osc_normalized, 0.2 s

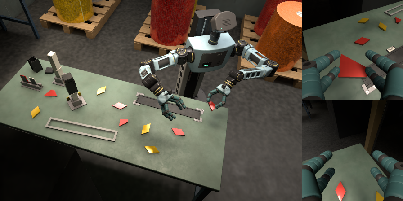R 569 -440 308, 73 52 -44, 58 -81 0, 72, tips 19 -44 131, 19 44 131, -19 44 131, -19 -44 131. L 482 -159 190, 40 -71 -57, -87 -49 0, 45, tips 19 31 131, 19 -30 131, -19 -32 131, -19 32 131. Base. Camera 1162 -786 1297, -57 19 -80, 25 97 5

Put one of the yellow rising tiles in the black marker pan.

[0.053, -0.149, -0.239, -0.018, 0.014, -0.072, -0.30, 0.000, 0.000, 0.000, 0.000, 0.000, 0.000, 0.000, 0.000, 0.000, 0.000, 0.000, 0.000, -0.032, -0.041, -0.097, 0.004, -0.005, -0.207, 0.20, 0.000, 0.000, 0.000, 0.000, 0.000, 0.000, 0.000, 0.007, -0.006, 0.000, -0.007, 0.000, 0.000, 0.000, 0.000]
